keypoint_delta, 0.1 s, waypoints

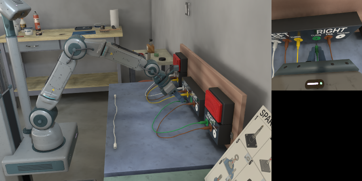R 206 518 1163, 66 75 5, 8 0 -100, 11. Base. Camera 589, -1 37 93, 100 4 0

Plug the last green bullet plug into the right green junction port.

R508497499501500490499500511 B500500500
